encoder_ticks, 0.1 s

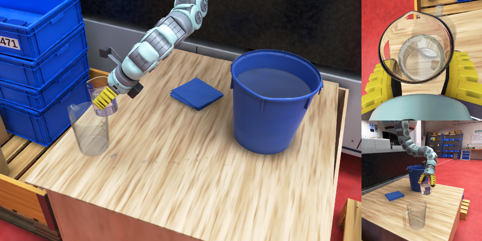R joints -41 0 -9 22 -57 -27 86, 527 115 804, 50 -37 -78, -65 -76 -6, 60. Torso joints 696. Camera 668 974 1444, -30 -70 -65, -93 38 2
1584,2052,1942,2301,1402,1736,3023,60,696

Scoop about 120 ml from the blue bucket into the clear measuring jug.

1580,2052,1942,2302,1401,1735,3023,51,670
